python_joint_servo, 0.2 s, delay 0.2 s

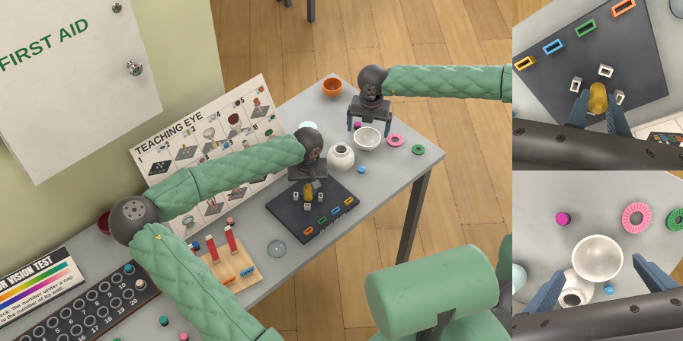R joints 119 49 -123 102 -74 77 -94, 788 -305 86, 0 0 -100, -65 -76 0, 102. L joints 105 25 -102 110 100 -80 59, 676 -46 61, 0 0 -100, 40 92 0, 25. Torso joints 486. Base. Camera -231 373 1418, 60 -18 -78, -38 -92 -8
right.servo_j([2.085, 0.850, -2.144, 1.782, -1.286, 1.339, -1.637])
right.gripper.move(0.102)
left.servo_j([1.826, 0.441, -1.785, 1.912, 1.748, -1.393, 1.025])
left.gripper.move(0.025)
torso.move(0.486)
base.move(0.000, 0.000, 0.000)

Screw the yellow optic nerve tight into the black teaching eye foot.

left.servo_j([1.793, 0.448, -1.749, 1.914, 1.726, -1.425, 0.314])
left.gripper.move(0.019)
